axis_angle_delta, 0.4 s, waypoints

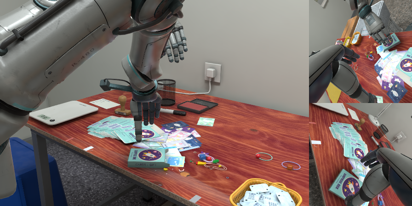R 463 87 797, 0 0 -100, 53 85 0, 92, tips 15 -6 122, 21 100 120, 4 101 123, -12 102 120, -28 99 100. L 637 228 959, 18 -2 -98, 28 96 3, 93, tips 15 10 122, 21 -104 119, 4 -105 123, -12 -105 119, -28 -102 98. Camera 101 -630 1139, 47 83 -32, 87 -49 -1

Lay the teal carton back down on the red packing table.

right position: 0.0 0.0 0.8; rotation: -0.31 0.94 0.11 0.1; gripper: 9.2; thumb: 0.0 0.0 0.0; index: 0.0 0.0 0.0; ring: 0.0 -0.1 0.0; little: 0.0 0.0 0.1
left position: 0.0 0.0 0.0; index: 0.0 0.0 0.0; middle: 0.0 0.0 0.0; ring: 0.0 0.0 0.0; little: 0.1 0.0 0.0
